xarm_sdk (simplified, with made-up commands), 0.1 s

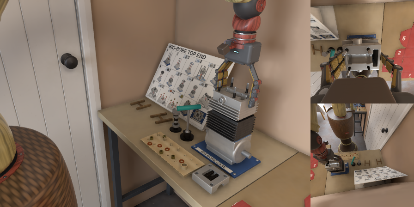R 683 -260 225, 0 0 -100, -30 -96 0, 108. Base. Camera -58 -507 562, 71 54 -44, 61 -79 0
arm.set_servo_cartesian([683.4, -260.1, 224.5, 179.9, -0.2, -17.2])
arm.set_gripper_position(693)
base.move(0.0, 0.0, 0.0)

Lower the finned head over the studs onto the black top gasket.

arm.set_servo_cartesian([684.0, -260.1, 224.6, 180.0, -0.2, -17.2])
arm.set_gripper_position(638)
